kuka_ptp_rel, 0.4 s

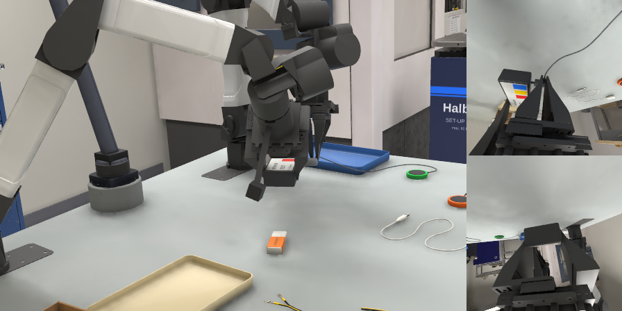R joints 49 34 76 51 48 -63, 306 113 73, -35 62 -70, -87 -49 1, 52. L joints 16 -8 121 55 77 -46, 302 223 77, 14 -27 -95, 90 44 0, 6. Camera 911 -679 392, -64 72 -27, 76 65 -7

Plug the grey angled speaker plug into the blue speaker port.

R: PTP_REL {A1 0.08, A2 -0.11, A3 0.12, A4 -0.07, A5 -0.18, A6 -0.18}
R: GRIP(41.4)
L: PTP_REL {A1 1.87, A2 2.61, A3 -2.86, A4 3.03, A5 3.05, A6 2.34}
L: GRIP(0.0)
